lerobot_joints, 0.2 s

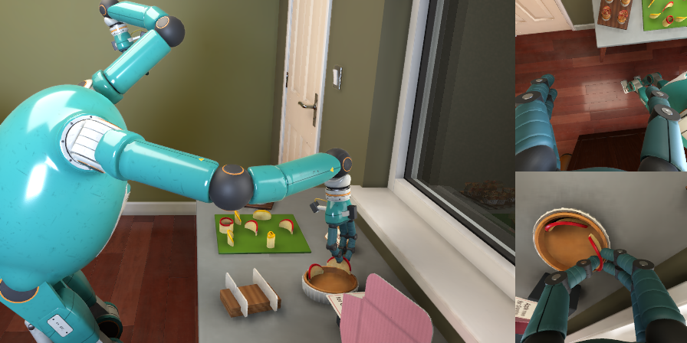R joints 82 65 -49 70 71 -91 -9, 621 -406 77, 9 -14 -99, 87 50 1, 1, tips 0 -10 145, 12 7 147, -12 9 147. L joints 152 24 67 119 52 115 126, 243 429 416, 35 -14 -93, -38 -92 0, 126, tips 0 75 145, 12 -74 147, -12 -74 147. Torso joints 411. Base. Camera 15 -1357 634, 35 89 -30, 94 -35 5
{"right_j1.pos": 82.2, "right_j2.pos": 64.9, "right_j3.pos": -49.2, "right_j4.pos": 69.8, "right_j5.pos": 71.0, "right_j6.pos": -91.1, "right_j7.pos": -9.0, "right_grip.pos": 1, "right_thumb_x.pos": 0.0, "right_thumb_y.pos": -10.1, "right_thumb_z.pos": 145.1, "right_index_x.pos": 11.5, "right_index_y.pos": 7.3, "right_index_z.pos": 146.5, "right_middle_x.pos": -11.5, "right_middle_y.pos": 9.4, "right_middle_z.pos": 146.5, "left_j1.pos": 151.8, "left_j2.pos": 24.2, "left_j3.pos": 67.2, "left_j4.pos": 118.6, "left_j5.pos": 51.9, "left_j6.pos": 115.1, "left_j7.pos": 126.2, "left_grip.pos": 100, "left_thumb_x.pos": 0.0, "left_thumb_y.pos": 75.2, "left_thumb_z.pos": 145.4, "left_index_x.pos": 11.5, "left_index_y.pos": -74.1, "left_index_z.pos": 146.5, "left_middle_x.pos": -11.5, "left_middle_y.pos": -74.1, "left_middle_z.pos": 146.5, "t1.pos": 411.2, "forward.pos": 0.0, "left.pos": 0.0, "turn_left.pos": 0.0}

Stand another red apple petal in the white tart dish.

{"right_j1.pos": 81.5, "right_j2.pos": 64.2, "right_j3.pos": -49.4, "right_j4.pos": 69.1, "right_j5.pos": 70.4, "right_j6.pos": -90.0, "right_j7.pos": -9.2, "right_grip.pos": 0, "right_thumb_x.pos": 0.0, "right_thumb_y.pos": -9.1, "right_thumb_z.pos": 145.2, "right_index_x.pos": 11.5, "right_index_y.pos": 6.3, "right_index_z.pos": 145.9, "right_middle_x.pos": -11.5, "right_middle_y.pos": 9.4, "right_middle_z.pos": 146.3, "left_j1.pos": 151.8, "left_j2.pos": 24.2, "left_j3.pos": 67.2, "left_j4.pos": 118.6, "left_j5.pos": 51.9, "left_j6.pos": 115.1, "left_j7.pos": 126.2, "left_grip.pos": 100, "left_thumb_x.pos": 0.0, "left_thumb_y.pos": 75.2, "left_thumb_z.pos": 145.4, "left_index_x.pos": 11.5, "left_index_y.pos": -74.1, "left_index_z.pos": 146.5, "left_middle_x.pos": -11.5, "left_middle_y.pos": -74.1, "left_middle_z.pos": 146.5, "t1.pos": 411.2, "forward.pos": 0.0, "left.pos": -0.2, "turn_left.pos": 0.0}
